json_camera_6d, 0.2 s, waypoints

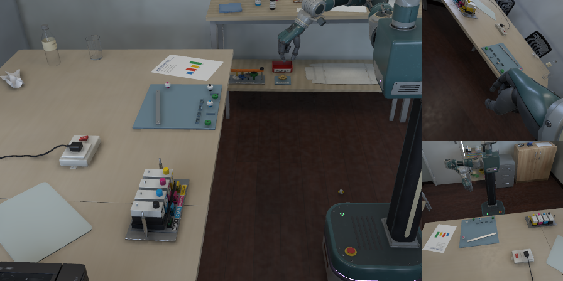R 312 -332 1906, 5 82 57, -95 22 -23, 11, tips 15 29 124, 15 65 125, 7 44 74, -10 40 66, -21 39 59. Base. Camera 1768, -5 -82 -57
{"arm": {"position": [0.312, -0.332, 1.906], "rotation": [0.312, 0.529, -0.789, -0.948, 0.221, -0.228], "gripper": 0.011, "thumb": [0.015, 0.029, 0.124], "index": [0.015, 0.065, 0.125], "middle": [0.007, 0.044, 0.074], "ring": [-0.010, 0.040, 0.066], "little": [-0.021, 0.039, 0.059]}, "base": [0.000, 0.000, 0.000]}

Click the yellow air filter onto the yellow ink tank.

{"arm": {"position": [0.312, -0.332, 1.907], "rotation": [0.313, 0.529, -0.789, -0.948, 0.220, -0.228], "gripper": 0.011, "thumb": [0.014, 0.029, 0.124], "index": [0.015, 0.065, 0.125], "middle": [0.007, 0.044, 0.074], "ring": [-0.010, 0.040, 0.066], "little": [-0.021, 0.040, 0.059]}, "base": [-0.058, -0.027, -0.016]}
